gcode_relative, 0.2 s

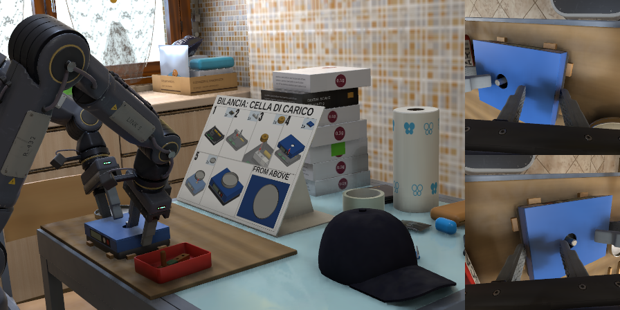R 434 -64 55, 0 47 -89, 0 89 47, 48. L 434 65 55, 0 -47 -88, 0 88 -47, 48. Base. Camera -140 -1242 465, 56 81 -20, 82 -58 -5

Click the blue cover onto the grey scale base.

T1 G91 G1 X-0.1 Y-11.1 Z11.4 A0.0 B0.0 C0.0 S47.8
T2 G91 G1 X1.0 Y11.8 Z13.0 A0.5 B0.1 C-0.6 S48.1
